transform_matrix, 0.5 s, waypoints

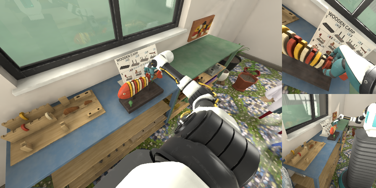R 481 -537 192, 0 10 -100, 100 -10 -1, 26, tips 14 17 125, 15 72 125, 6 45 63, -10 43 56, -22 42 51. Base. Head -43 49. Camera 48 -60 740, 48 -44 -76, -68 -73 0
matrix: 0.097 0.995 -0.001 0.481 0.991 -0.096 0.097 -0.537 0.096 -0.010 -0.995 0.192; gripper: 0.026; thumb: 0.014 0.017 0.125; index: 0.015 0.072 0.125; middle: 0.006 0.045 0.063; ring: -0.010 0.043 0.056; little: -0.022 0.042 0.051
base: 0.000 0.000 0.000
head: -0.750 0.855

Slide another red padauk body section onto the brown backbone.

matrix: 0.097 0.995 -0.006 0.481 0.994 -0.096 0.056 -0.537 0.055 -0.011 -0.998 0.186; gripper: 0.011; thumb: 0.016 0.028 0.123; index: 0.016 0.060 0.123; middle: 0.006 0.045 0.062; ring: -0.011 0.043 0.055
